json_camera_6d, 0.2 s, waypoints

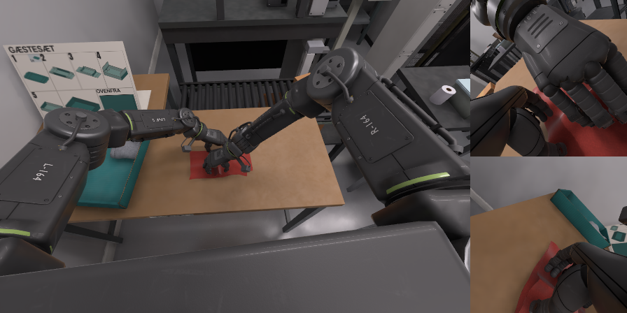R -64 53 722, -2 50 87, -100 7 -6, 44, tips 13 11 105, 17 68 105, 3 68 105, -11 65 102, -23 67 92. L -69 -21 764, 1 50 87, -100 8 -3, 40, tips 13 -13 104, 17 -66 105, 3 -66 105, -11 -66 102, -23 -68 92. Base. Head -7 60. Camera 1471, 0 -49 -87
{"right": {"position": [-0.064, 0.053, 0.722], "rotation": [0.085, 0.866, -0.494, -0.996, 0.066, -0.056], "gripper": 0.044, "thumb": [0.013, 0.011, 0.105], "index": [0.017, 0.068, 0.105], "middle": [0.003, 0.068, 0.105], "ring": [-0.011, 0.065, 0.102], "little": [-0.023, 0.067, 0.092]}, "left": {"position": [-0.069, -0.021, 0.764], "rotation": [0.086, 0.864, -0.496, -0.996, 0.081, -0.031], "gripper": 0.040, "thumb": [0.013, -0.013, 0.104], "index": [0.017, -0.066, 0.105], "middle": [0.003, -0.066, 0.105], "ring": [-0.011, -0.066, 0.102], "little": [-0.023, -0.068, 0.092]}, "base": [0.000, 0.000, 0.000], "head": [-0.119, 1.050]}

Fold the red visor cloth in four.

{"right": {"position": [-0.065, 0.050, 0.716], "rotation": [0.085, 0.865, -0.494, -0.996, 0.066, -0.056], "gripper": 0.041, "thumb": [0.013, 0.013, 0.105], "index": [0.017, 0.066, 0.105], "middle": [0.004, 0.066, 0.105], "ring": [-0.011, 0.065, 0.103], "little": [-0.023, 0.067, 0.092]}, "left": {"position": [-0.069, -0.024, 0.759], "rotation": [0.086, 0.863, -0.497, -0.996, 0.081, -0.030], "gripper": 0.041, "thumb": [0.013, -0.012, 0.104], "index": [0.017, -0.066, 0.105], "middle": [0.004, -0.066, 0.105], "ring": [-0.011, -0.066, 0.102], "little": [-0.023, -0.068, 0.092]}, "base": [0.000, 0.000, 0.000], "head": [-0.120, 1.050]}
